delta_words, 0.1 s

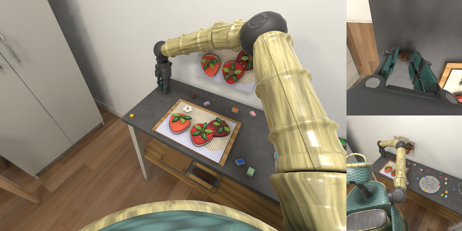R -54 580 795, 1 100 0, 68 -1 -73, 36. Base. Head -8 46. Camera 612, 0 72 69, 100 0 0

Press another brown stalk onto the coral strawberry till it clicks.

R near 1 close 36 B500500500
